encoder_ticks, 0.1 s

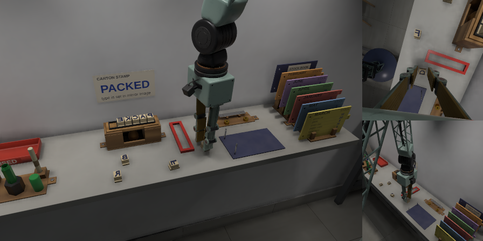R joints 62 37 127 -1 16 108, 310 -532 42, 0 0 -100, 18 -98 0, 37. Torso joints 162. Camera 579 67 578, -24 -78 -58, -96 28 2
2755,2471,3492,2042,2229,3280,37,162

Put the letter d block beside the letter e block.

2755,2479,3494,2043,2217,3279,37,162
